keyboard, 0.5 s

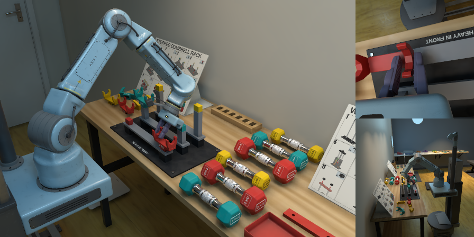R -88 647 1098, -51 77 -40, -60 1 80, 22. Base. Camera 745, -1 47 88, 100 2 0

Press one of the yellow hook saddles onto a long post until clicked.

> r70 s1
